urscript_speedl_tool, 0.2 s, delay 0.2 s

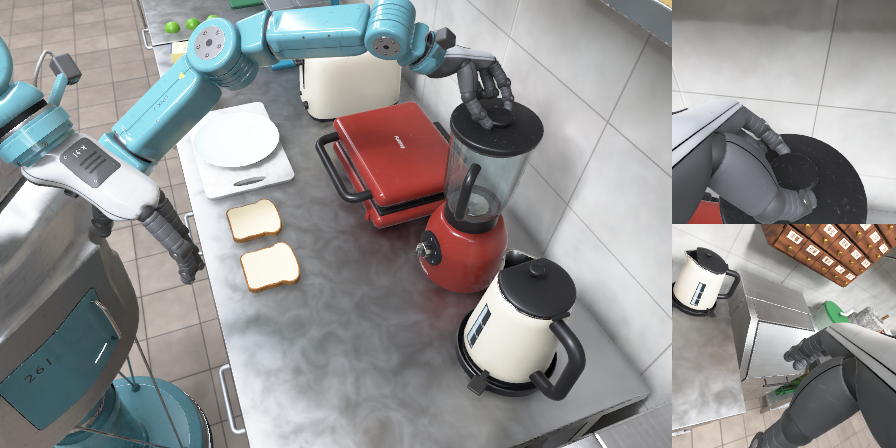R -199 423 345, 0 100 0, 91 0 -43, 96, tips 15 -12 123, 21 106 124, 4 106 125. L 258 499 681, 50 72 -48, -71 1 -71, 28, tips 18 -17 124, 17 -76 125, 6 -45 63. Camera 882, 0 75 67, 100 0 0

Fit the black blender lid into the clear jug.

speedl(in_tool([0.000, 0.000, 0.000, 0.00, 0.00, 0.00]), a=5) # right
rq_move(0) # right
set_thumb([0.000, 0.000, 0.000]) # right
set_index([0.000, 0.000, 0.000]) # right
set_middle([0.000, 0.000, 0.000]) # right
speedl(in_tool([-0.018, 0.005, 0.022, 0.00, 0.00, 0.00]), a=5) # left
rq_move(219) # left
set_thumb([0.000, 0.000, 0.000]) # left
set_index([0.000, 0.000, 0.000]) # left
set_middle([0.000, 0.000, 0.000]) # left
